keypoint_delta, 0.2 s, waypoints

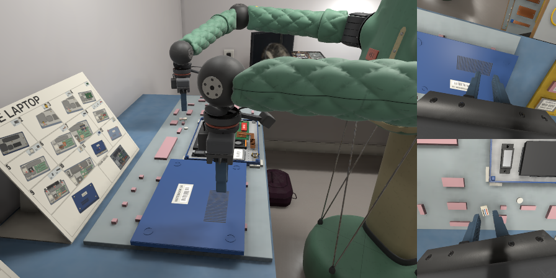R -104 396 1111, 0 100 0, 12 0 -99, 28. L 23 342 503, 0 100 0, -13 0 -99, 26. Base. Camera 467, -1 44 90, 100 1 0

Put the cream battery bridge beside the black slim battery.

R498514505500501500501501500 L500501500 B500500500
